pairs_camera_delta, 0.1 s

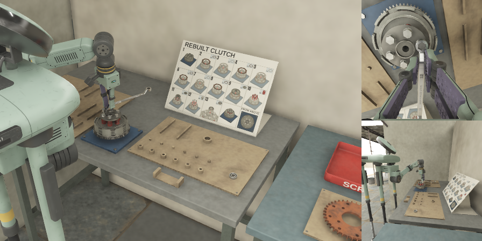R -264 -66 1471, -3 76 65, -64 -51 57, 10. Base. Camera 856, 3 -85 -53

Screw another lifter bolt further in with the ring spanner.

position x=+0 y=-7 z=-4 rotation rx=-0.5 ry=-3.7 rz=-2.6 grip=-10 | base forward=+0 left=+0 turn_left=+0.0
